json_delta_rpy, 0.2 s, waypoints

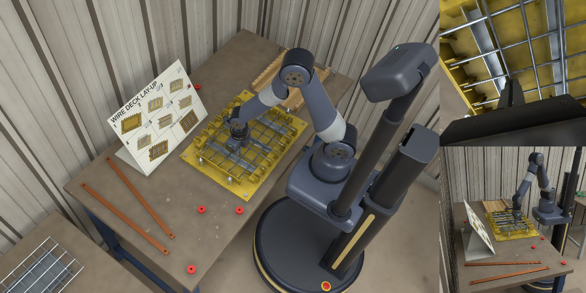R 409 138 891, 0 0 -100, 0 -100 0, 5. Base. Camera -86 917 2220, 35 -46 -81, -80 -60 0

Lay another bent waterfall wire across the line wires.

{"arm": {"position": {"x": -0.2, "y": 0.1, "z": -0.5}, "grip": 0.18}, "base": {"forward": 0.1, "left": 0.0, "turn_left": 0.0}}
